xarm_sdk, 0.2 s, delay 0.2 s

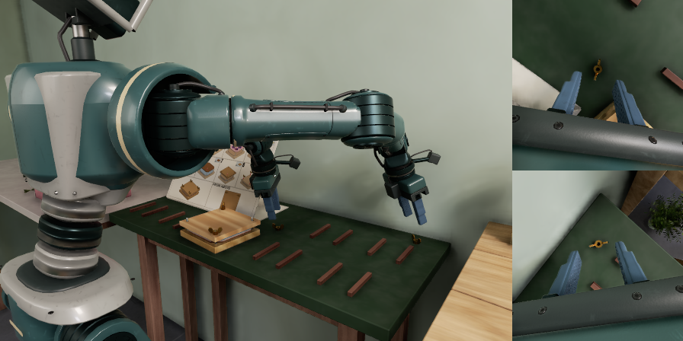R 625 -433 81, 31 -23 -92, -60 -80 0, 47. L 475 -97 62, 22 -8 -97, -91 -39 -18, 43. Base. Camera -314 -694 434, 74 62 -25, 64 -77 -2
right.set_servo_cartesian([625.1, -433.3, 80.9, -179.8, -22.7, -36.8])
right.set_gripper_position(365)
left.set_servo_cartesian([475.1, -96.5, 62.4, -169.6, -8.9, -68.6])
left.set_gripper_position(335)
base.move(0.0, 0.0, 0.0)

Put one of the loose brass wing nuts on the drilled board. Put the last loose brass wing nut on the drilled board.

right.set_servo_cartesian([626.4, -433.3, 42.6, -179.5, -23.2, -36.8])
left.set_servo_cartesian([474.9, -97.3, 50.0, -169.5, -9.0, -68.6])
